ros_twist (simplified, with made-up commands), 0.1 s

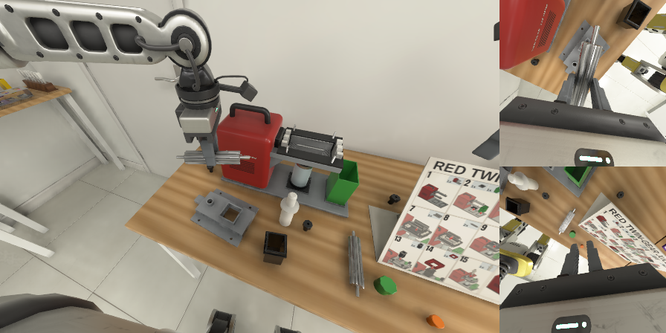R 380 -300 357, -1 -1 -100, 64 -77 0, 16. L 383 153 264, 0 0 -100, -98 -18 0, 30. Base. Head 11 45. Camera 120 16 511, 69 13 -71, 19 -98 0

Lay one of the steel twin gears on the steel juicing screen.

right_twist: {linear: {x: -0.002, y: -0.008, z: -0.002}, angular: {x: 0.00, y: 0.00, z: 0.00}}
right_gripper: {position: 0.016}
left_twist: {linear: {x: 0.000, y: 0.000, z: 0.000}, angular: {x: 0.00, y: 0.00, z: 0.00}}
left_gripper: {position: 0.020}
cmd_vel: {linear: {x: 0.000, y: 0.000}, angular: {z: -0.45}}
head: {pan: 0.00, tilt: 0.00}
